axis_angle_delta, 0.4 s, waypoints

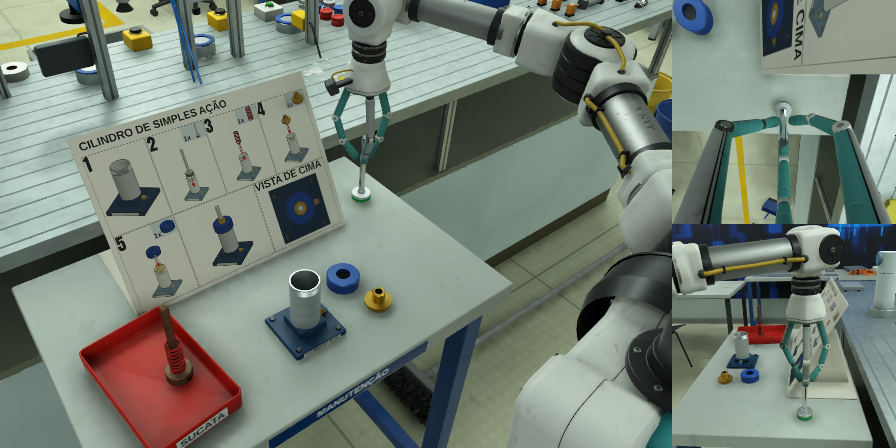R 667 -314 108, 0 0 -100, 83 -56 0, 15, tips 0 -12 199, 13 7 199, -12 7 199. Camera -2 392 742, 55 -53 -64, -68 -74 2

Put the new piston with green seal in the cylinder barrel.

position: 0.0 0.0 0.0; gripper: 0.0; thumb: 0.0 0.8 -0.2; index: -1.1 -0.6 -0.3; middle: 1.1 -0.7 -0.3
